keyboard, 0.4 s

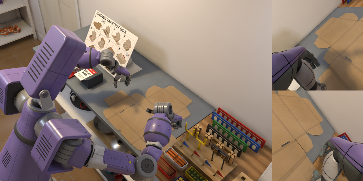R 201 1214 958, 6 97 -25, 62 16 77, 26, tips 16 18 106, 16 75 108, 6 44 74, -10 40 66. L -67 1186 1274, -14 99 -7, -88 -15 -45, 52, tips 15 -13 124, 21 -80 126, 4 -81 125, -12 -81 122. Base. Camera 1272, 1 69 72, 100 -1 0

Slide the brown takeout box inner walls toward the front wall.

R> d1 f6 x1 L> d4 f13 e1 x1
